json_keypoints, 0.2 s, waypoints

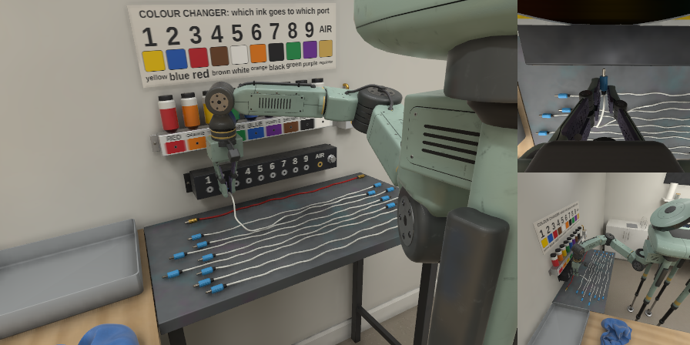R 747 154 107, 16 0 -99, 0 -100 0, 12. Base. Camera -10 360 416, 88 -35 -33, -40 -91 -8
{"arm": {"points": [727.6, 154.1, 225.0, 746.6, 169.9, 106.5, 746.6, 138.3, 106.5]}, "base": [0.0, 0.0, 0.000]}

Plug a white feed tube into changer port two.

{"arm": {"points": [733.8, 154.7, 224.3, 752.8, 164.8, 105.8, 752.8, 144.5, 105.8]}}
